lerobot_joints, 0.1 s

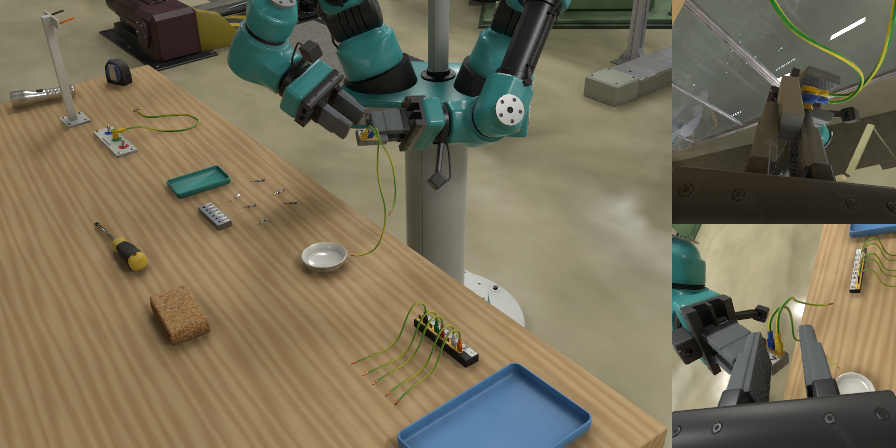R joints -10 49 62 43 56 -75, 778 -24 1063, 20 84 -51, 91 -35 -22, 28. L joints -1 50 87 107 61 -19, 731 10 1032, 50 -86 13, 49 40 77, 13. Camera 1874 280 1574, -81 -25 -53, -26 96 -6
{"right_j1.pos": -10.3, "right_j2.pos": 49.4, "right_j3.pos": 62.0, "right_j4.pos": 43.1, "right_j5.pos": 55.9, "right_j6.pos": -75.3, "right_grip.pos": 30, "left_j1.pos": -1.4, "left_j2.pos": 49.6, "left_j3.pos": 86.8, "left_j4.pos": 106.9, "left_j5.pos": 61.3, "left_j6.pos": -19.2, "left_grip.pos": 14}

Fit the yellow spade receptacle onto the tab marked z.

{"right_j1.pos": -12.0, "right_j2.pos": 50.7, "right_j3.pos": 58.9, "right_j4.pos": 34.1, "right_j5.pos": 58.8, "right_j6.pos": -73.9, "right_grip.pos": 30, "left_j1.pos": -1.0, "left_j2.pos": 50.1, "left_j3.pos": 85.5, "left_j4.pos": 104.8, "left_j5.pos": 61.7, "left_j6.pos": -22.9, "left_grip.pos": 0}
